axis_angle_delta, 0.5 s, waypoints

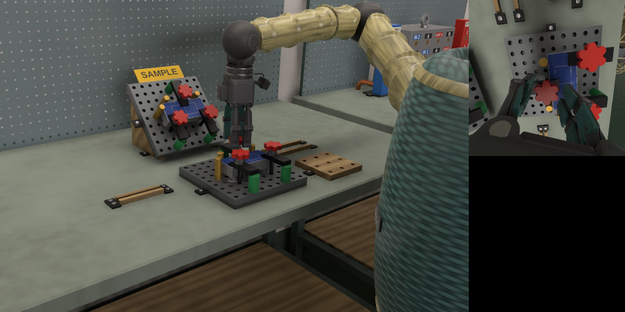R 499 -336 110, 0 0 -100, -41 91 0, 53. Base. Camera 342 773 489, 14 -92 -36, -99 -16 3

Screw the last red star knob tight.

position: 0.0 0.0 0.0; rotation: 0.00 0.00 1.00 57.4
base: 0.0 0.0 0.0
